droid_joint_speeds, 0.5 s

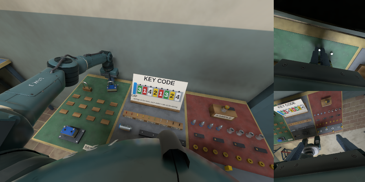R joints 161 46 -121 98 -42 108 -133, 336 -245 1371, 0 0 -100, 0 -100 0, 110. L joints 75 23 -102 27 100 -69 3, 617 332 869, 1 -1 -100, -1 -100 1, 9. Torso joints 484. Base. Head 14 48. Camera 106 19 1410, 65 16 -74, 24 -97 0

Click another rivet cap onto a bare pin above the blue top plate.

[0.00, 0.00, 0.00, 0.00, 0.00, 0.00, 0.00, 0.00, 0.11, 0.19, -0.02, 0.37, -0.06, -0.04, 0.19, 1.00, 0.000, 0.000, 0.000, 0.000, 0.00, 0.00]
